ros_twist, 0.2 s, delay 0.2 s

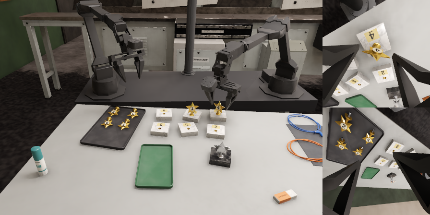R 305 -293 164, 30 22 -93, -60 80 -1, 64. L 365 60 66, -1 2 -100, 71 70 1, 66. Camera 1206 -180 526, -87 0 -49, 1 100 0

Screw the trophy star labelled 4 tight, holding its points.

right_twist: {linear: {x: 0.000, y: 0.000, z: 0.000}, angular: {x: 0.00, y: 0.00, z: 0.00}}
right_gripper: {position: 0.064}
left_twist: {linear: {x: 0.000, y: 0.000, z: 0.000}, angular: {x: 0.00, y: 0.00, z: -0.02}}
left_gripper: {position: 0.040}
